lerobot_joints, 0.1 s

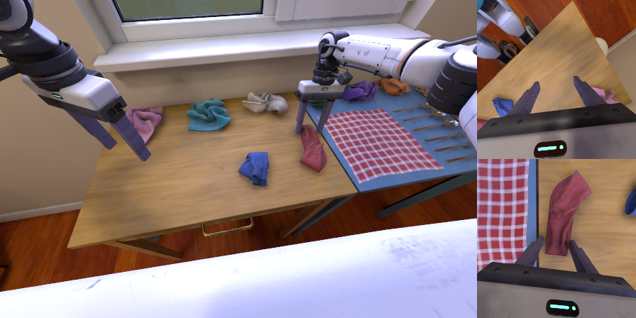R joints 92 32 -109 48 -71 92 -161, 542 -331 835, -27 2 -96, 9 100 0, 69. L joints 94 49 -77 112 99 -104 35, 413 213 978, 0 0 -100, 47 88 0, 88. Torso joints 317. Base. Head -8 55. Camera 141 -10 1275, 57 -8 -82, -14 -99 0
{"right_j1.pos": 91.8, "right_j2.pos": 32.2, "right_j3.pos": -109.2, "right_j4.pos": 48.2, "right_j5.pos": -71.3, "right_j6.pos": 92.5, "right_j7.pos": -161.2, "right_grip.pos": 54, "left_j1.pos": 94.0, "left_j2.pos": 49.5, "left_j3.pos": -77.0, "left_j4.pos": 111.6, "left_j5.pos": 98.5, "left_j6.pos": -103.8, "left_j7.pos": 35.5, "left_grip.pos": 69, "t1.pos": 317.3, "forward.pos": 0.0, "left.pos": 0.0, "turn_left.pos": 0.0, "pan.pos": -8.0, "tilt.pos": 55.1}

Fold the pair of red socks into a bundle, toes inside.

{"right_j1.pos": 91.7, "right_j2.pos": 32.2, "right_j3.pos": -109.2, "right_j4.pos": 48.1, "right_j5.pos": -71.2, "right_j6.pos": 92.4, "right_j7.pos": -161.3, "right_grip.pos": 54, "left_j1.pos": 94.0, "left_j2.pos": 49.4, "left_j3.pos": -77.0, "left_j4.pos": 111.6, "left_j5.pos": 98.5, "left_j6.pos": -103.8, "left_j7.pos": 35.5, "left_grip.pos": 69, "t1.pos": 317.1, "forward.pos": 0.0, "left.pos": 0.1, "turn_left.pos": 0.0, "pan.pos": -8.0, "tilt.pos": 55.1}
